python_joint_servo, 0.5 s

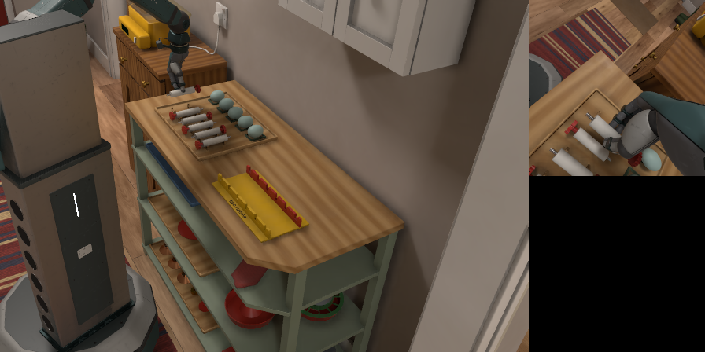R joints 88 56 73 51 -70, 54 -576 90, -57 18 -80, 76 -25 -60, 16, tips 15 29 124, 21 60 125, 4 60 125. Torso joints 633. Base. Camera -1261 563 976, 51 -63 -59, -75 -66 6
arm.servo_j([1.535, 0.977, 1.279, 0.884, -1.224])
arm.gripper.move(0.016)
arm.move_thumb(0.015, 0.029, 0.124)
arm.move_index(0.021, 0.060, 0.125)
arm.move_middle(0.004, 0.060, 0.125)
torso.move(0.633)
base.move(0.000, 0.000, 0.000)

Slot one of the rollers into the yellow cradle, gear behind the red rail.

arm.servo_j([1.538, 0.978, 1.277, 0.884, -1.227])
arm.gripper.move(0.001)
arm.move_thumb(0.016, 0.044, 0.120)
arm.move_index(0.020, 0.051, 0.122)
arm.move_middle(0.004, 0.055, 0.123)
base.move(-0.031, 0.002, -0.161)
